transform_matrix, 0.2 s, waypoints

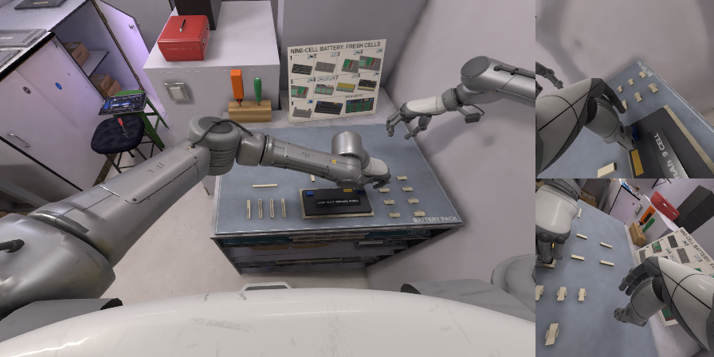R 628 -493 146, 0 0 -100, 49 87 0, 35, tips 14 25 134, 26 76 136, 7 76 135, -11 43 71. L 463 -363 59, -3 -11 -99, -5 99 -11, 16, tips 16 -28 124, 18 -73 123, 7 -47 80, -10 -44 71. Base. Camera 126 -7 660, 55 -2 -84, -4 -100 0
right matrix: -0.869 0.495 0.000 0.628 0.495 0.869 -0.003 -0.493 -0.002 -0.002 -1.000 0.146; gripper: 0.035; thumb: 0.014 0.025 0.134; index: 0.026 0.076 0.136; middle: 0.007 0.076 0.135; ring: -0.011 0.043 0.071
left matrix: -0.998 -0.051 -0.029 0.463 -0.047 0.992 -0.115 -0.363 0.035 -0.113 -0.993 0.059; gripper: 0.016; thumb: 0.016 -0.028 0.124; index: 0.018 -0.073 0.123; middle: 0.007 -0.047 0.080; ring: -0.010 -0.044 0.071
base: 0.000 0.000 0.000

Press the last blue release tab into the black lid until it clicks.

right matrix: -0.869 0.495 0.001 0.627 0.495 0.869 -0.004 -0.493 -0.003 -0.003 -1.000 0.146; thumb: 0.014 0.024 0.134; index: 0.026 0.077 0.136; ring: -0.011 0.043 0.072
left matrix: -0.998 -0.052 -0.028 0.463 -0.048 0.991 -0.123 -0.363 0.034 -0.121 -0.992 0.063; gripper: 0.017; thumb: 0.016 -0.027 0.124; index: 0.017 -0.073 0.123; ring: -0.011 -0.044 0.070
